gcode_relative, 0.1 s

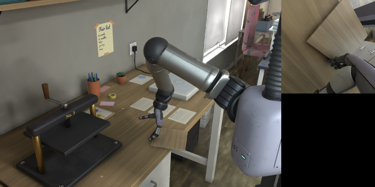R 280 -478 907, 74 -27 -62, -38 59 -71, 81, tips 13 -10 103, 18 88 104, 3 89 105, -11 90 102. Camera 497 522 1564, -17 -89 -43, -98 19 -1

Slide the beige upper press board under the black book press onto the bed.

G4 P0
